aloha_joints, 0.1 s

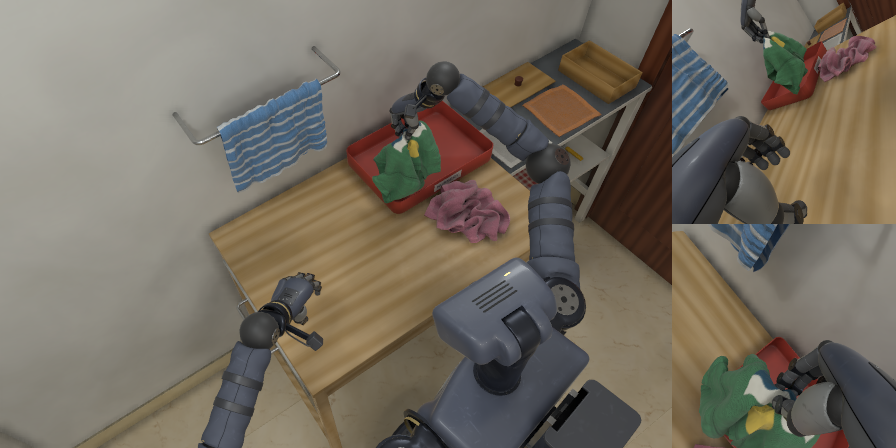R joints 108 54 -75 74 85 -93 14, 597 -368 1084, -13 -1 -99, 98 12 -13, 0, tips 16 46 122, 22 59 126, 4 56 124, -13 52 121, -28 54 109. L joints 96 61 -76 121 106 -53 -4, 453 107 1005, 11 -24 -97, -41 87 -26, 50, tips 15 -14 124, 21 -79 125, 4 -79 125, -13 -80 121, -28 -82 109. Torso joints 561. Base. Camera -59 385 2099, 47 -35 -81, -68 -73 -8
[1.669, 1.069, -1.327, 2.113, 1.847, -0.917, -0.067, 0.52, 0.015, -0.014, 0.124, 0.021, -0.079, 0.125, 0.004, -0.079, 0.125, -0.013, -0.080, 0.121, -0.028, -0.082, 0.109, 1.880, 0.935, -1.307, 1.298, 1.491, -1.616, 0.241, 0.00, 0.016, 0.046, 0.122, 0.022, 0.059, 0.126, 0.004, 0.056, 0.124, -0.013, 0.052, 0.121, -0.028, 0.054, 0.109, 0.561, 0.000, 0.000, 0.000]

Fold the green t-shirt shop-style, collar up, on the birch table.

[1.669, 1.070, -1.326, 2.113, 1.848, -0.918, -0.068, 0.52, 0.015, -0.015, 0.125, 0.021, -0.079, 0.125, 0.004, -0.078, 0.125, -0.013, -0.080, 0.121, -0.028, -0.082, 0.109, 1.897, 0.941, -1.345, 1.280, 1.471, -1.604, 0.289, 0.00, 0.021, 0.079, 0.100, 0.020, 0.034, 0.114, 0.005, 0.046, 0.119, -0.013, 0.051, 0.121, -0.028, 0.054, 0.109, 0.560, 0.000, 0.000, 0.000]
